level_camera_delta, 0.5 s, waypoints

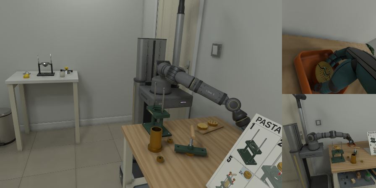R 539 481 795, 5 100 -5, 75 -7 -66, 53, tips 12 5 104, 21 70 105, 5 71 105. Base. Camera 503, 1 30 95, 100 -5 0

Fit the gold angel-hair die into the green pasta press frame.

R429317518500500500515t500494500i499510500m500509500 B500500500
